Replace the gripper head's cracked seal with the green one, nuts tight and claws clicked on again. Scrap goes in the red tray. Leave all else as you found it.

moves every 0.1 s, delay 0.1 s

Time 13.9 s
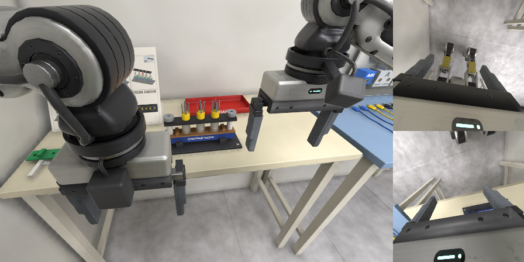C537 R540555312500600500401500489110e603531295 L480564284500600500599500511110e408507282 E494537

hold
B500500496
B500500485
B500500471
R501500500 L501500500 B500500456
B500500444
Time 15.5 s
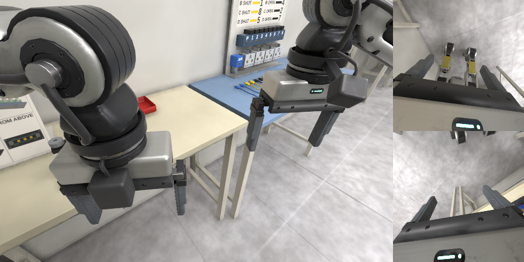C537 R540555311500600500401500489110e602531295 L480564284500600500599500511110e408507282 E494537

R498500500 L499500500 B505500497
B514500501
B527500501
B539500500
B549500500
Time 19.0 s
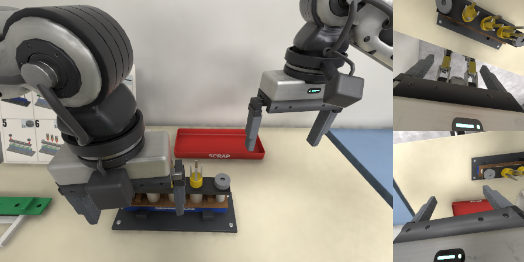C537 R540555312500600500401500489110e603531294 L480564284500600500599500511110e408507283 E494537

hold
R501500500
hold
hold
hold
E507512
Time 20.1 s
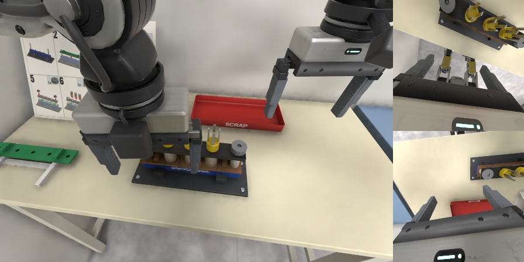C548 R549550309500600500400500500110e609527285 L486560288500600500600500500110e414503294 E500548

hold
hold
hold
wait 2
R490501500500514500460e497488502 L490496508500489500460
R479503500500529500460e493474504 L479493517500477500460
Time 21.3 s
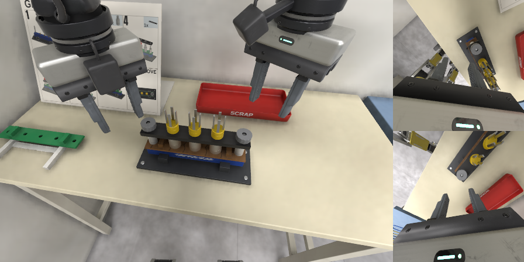C549 R527553309500600499447501585048e596510292 L464556307500600500567500574048e396505283 E501549

R459505501501553500500 L458499534500456500500
R467504501500545500500 L466499528500465501500
R476503501500534501500 L475500520501474501500
R488502501501519501500 L487500511501486501500
R496501500500507500500
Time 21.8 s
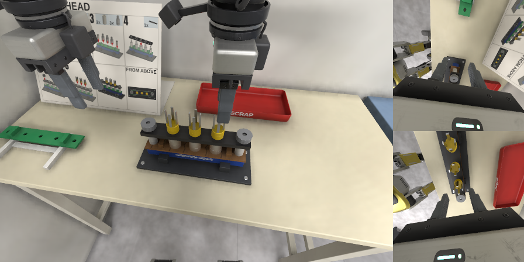C549 R512555310500600500515500599048e583505298 L448555320500600500515500599048e390508278 E501549

R500500500500501500500
hold
R500502500
R500514499 L500500500500500500500
R501528499
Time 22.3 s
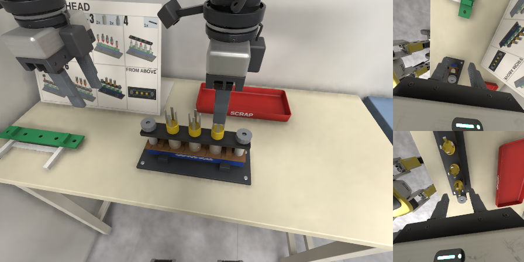C549 R512559310500600500516500599048e583506298 L448555320500600500516500599048e390508278 E501549

R501533500
R501531500e502512503
R500523500
R500515500
R500508499
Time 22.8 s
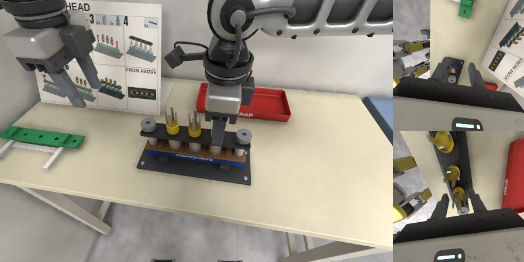C549 R512572310500600500515500599048e583513300 L448555320500600500516500599048e390508278 E501549

hold
R500500500
hold
R500500501500500500460
R500500500500500500460
R500500500500500500460
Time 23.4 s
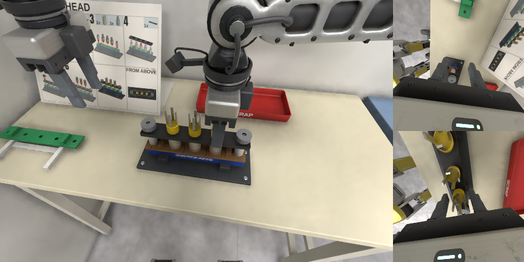C549 R512572310500600500516500599025e583513300 L448555320500600500516500599048e390508278 E501549

R500500499500500500475
hold
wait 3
R500485500
R500471501
R500460501
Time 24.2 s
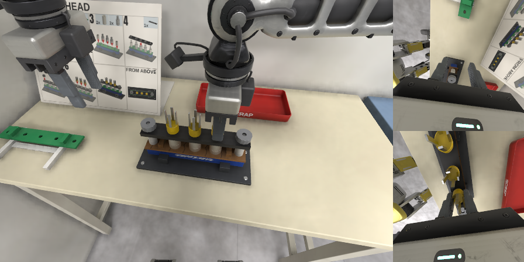C549 R512564310500600500516500599025e583510299 L448555320500600500516500599048e390508278 E501549

R500461500
R500474500
hold
hold
hold
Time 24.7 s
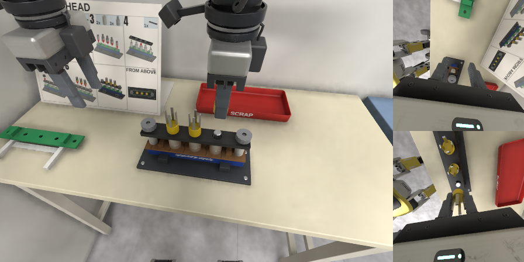C549 R512555310500600500516500599025e583506298 L448555320500600500516500599048e390508278 E501549

hold
R510505501 L511500498
R521510503 L523500496
R533516505 L535500495e519489516
R539520506 L542499493e525486519
R542525507 L547499492e531487522
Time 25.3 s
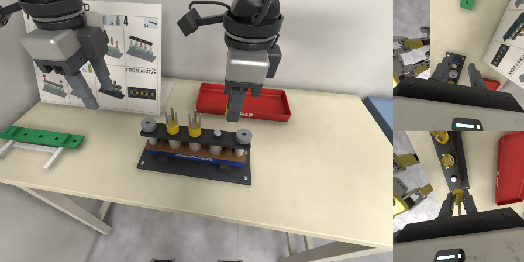C549 R524562312500600500516500599025e594511294 L461555318500600500516500599048e398504284 E501549

R540531506 L549500492e534489522
R533539505 L547501492
R524545504e518519489 L543500493
R519545503500500500500 L535500494
R516542502 L525503496
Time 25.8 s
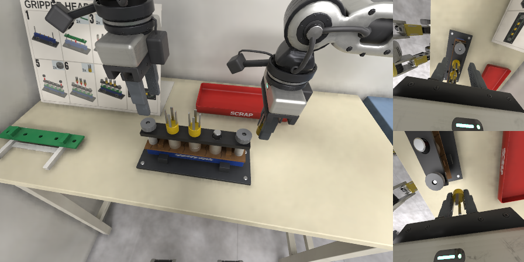C549 R541582314500600500516500599025e607521287 L485555314499600500515500599048e415499294 E501549

R513534502 L513515498
R509526502 L504527499
R505521501 L500532500
R502518501 L500530500
R500514500 L500523500
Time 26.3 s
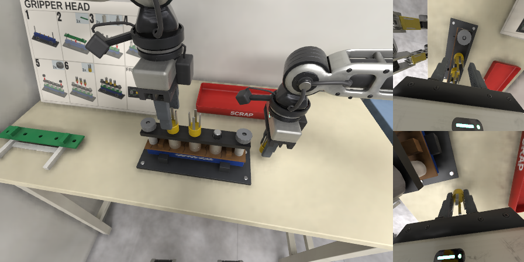C549 R545596315500600500516500599025e609528285 L488566313500600500516500599048e418504298 E501549

R500509500 L499516500e500504502
R500504500 L499508500
hold
hold
hold
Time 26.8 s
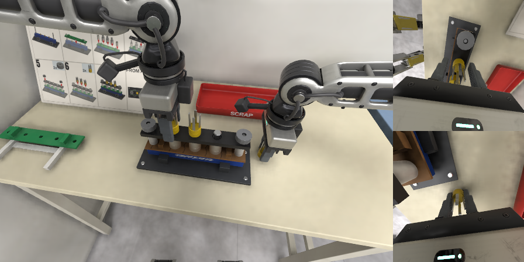C549 R545599315500600500516500599025e609529285 L488572313500600500516500599048e418506298 E501549

R500501500500500500515 L500499500500500500460
L500500500500500500460
L500500500500500500470
hold
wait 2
R500487500 L500486500
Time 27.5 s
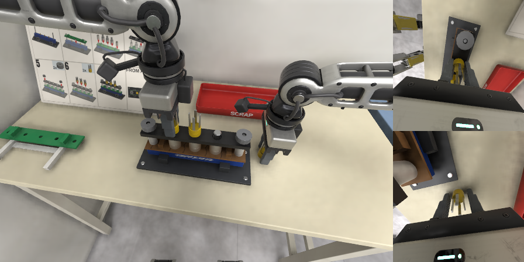C549 R545600315500600500516500599040e609529285 L488572313500600500516500599025e418506298 E501549

R500474500 L500471500
R500465499 L500460500
R500467499 L500461500
R500479500 L500474501
R500492500
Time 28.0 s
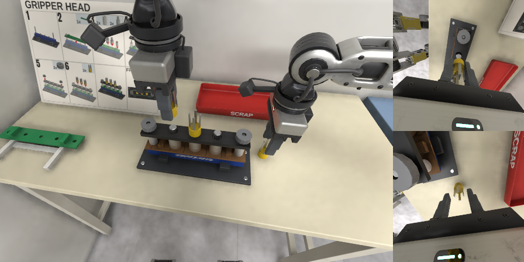C549 R545585315500600501516499599040e610523284 L488556313500600500516500599025e418499296 E501549

L501500500
hold
hold
hold
R500501500500500500508 L492505507
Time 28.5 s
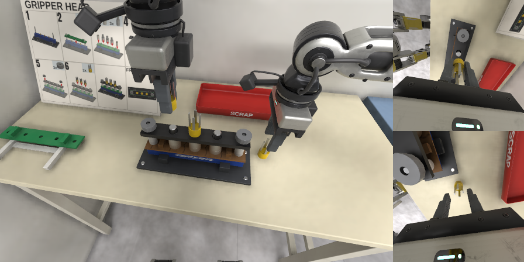C549 R545585315500600500516500599040e610523284 L488556314500600500516500599025e418499296 E501549

R499499500 L483511514
R494490500 L475516521
R488478500 L470520525e481513495
R482467499e487481509 L468526527e481515495
R476460498 L469532526e483518497
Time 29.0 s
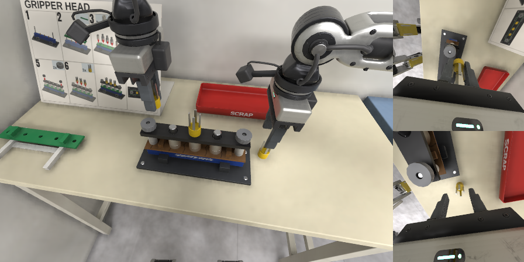C549 R540576315500600500516500599048e607519286 L475565324500600500516500599025e410505294 E501549

R466461497 L474540522e487522500
R457467497 L479545517e491522501
R451474497 L483545515e493521501
R448479496 L485541513e496520502
R450483496 L488533510e498516502
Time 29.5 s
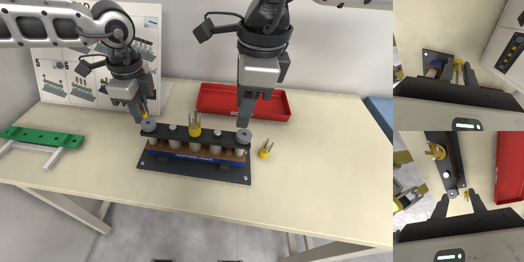C549 R515559313500600500516500599048e588508296 L463589334500600499516501599025e405517295 E501549

R454485496 L492525507e500511502
R463489497 L496520504
R472497498 L499519501
R485513499 L500514500
R495527500 L500509500
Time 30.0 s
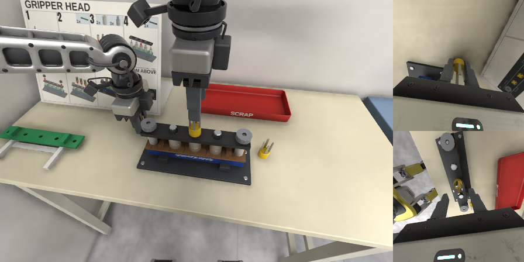C549 R500559312500600500516500599048e571505301 L462599336500600500516500599025e406522296 E501549

R500533500 L500504500
R500531500
R500524500
R500516500
R501508500
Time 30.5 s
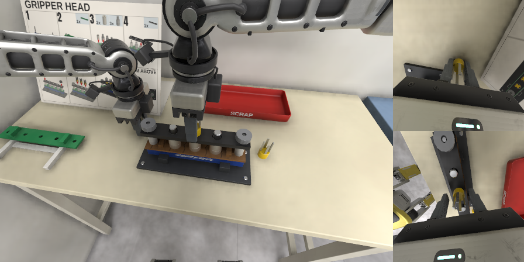C549 R500572311500600500516500599048e571512303 L462599336500600500516500599025e405523296 E501549

hold
R500500500
hold
R500500500500500500460 L500501500500500500515
R500500500500500500460
R500500501500500500460
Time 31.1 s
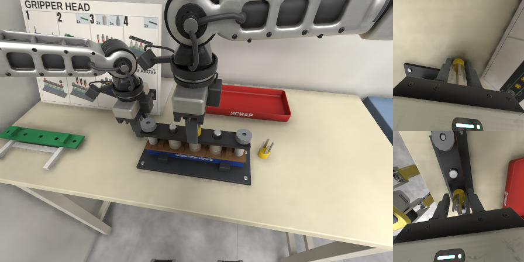C549 R500572312500600500516500599025e572512303 L462599336500600500516500599040e405523296 E501549

R500500499500500500490
R500500500500500500490
R500500500499500500490
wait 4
R500485500500500500500 L500488500
R500471500 L500475500
R500460500 L500466500
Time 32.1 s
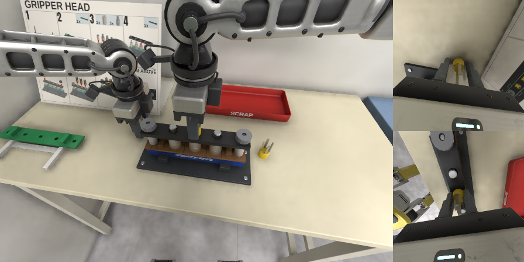C549 R500568312500600500516500599025e572510302 L462596335500600500516500599040e405520295 E501549

R500461500 L500466499
R500474500 L500478500
L500492500
hold
hold
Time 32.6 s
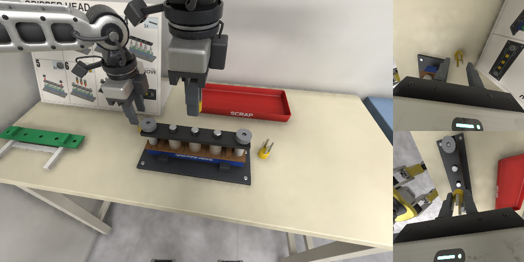C549 R500555312500600500516500599025e571505301 L462585336500600500516500599040e404517294 E501549

R509507504
R520514509
R532520514
R538525517e533514493 L501499499500504500500
R542531518e535516491 L503491497500522500500
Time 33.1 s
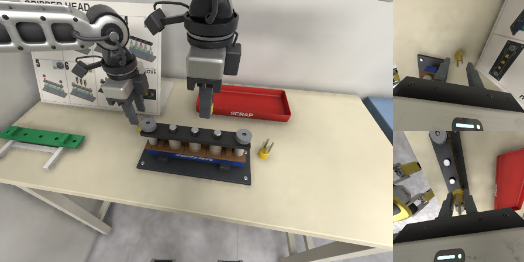C549 R512563317500600500516500599025e582510299 L462585335500600500518500598040e404517294 E501549

R542535518 L505481493500542500500
R540538517 L508473487500554500500
R537541516 L512469481500558500500e501487497
R534540515 L514469478500560500500e502486497
R531537514 L515471477500560500500e503490499
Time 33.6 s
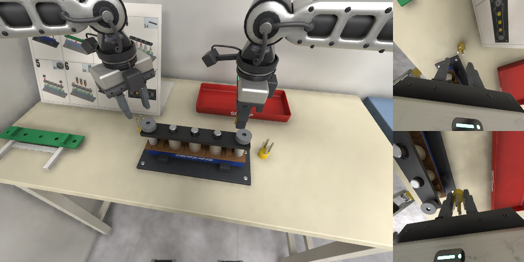C549 R531582325500600500516500599025e597521294 L466573329500600500585500553040e404511292 E501549

R525529511 L516477475500559500500e505493501
R518522508 L516484474500558500500e505496502
R510512504 L514491478500556500500e505499503
L511494484500550500500
L506497491499530500500
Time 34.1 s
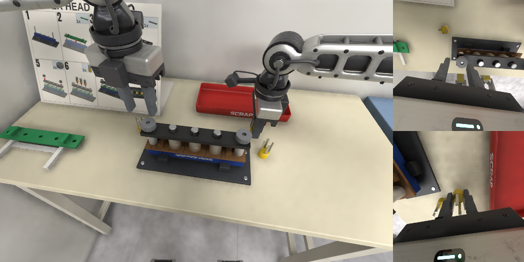C549 R541594330500600500516500599025e601526292 L474563316501600501584500445040e406510293 E501549

L501500497499511501500
hold
L500500500
R500501500 L500501500
R500508500 L500509500
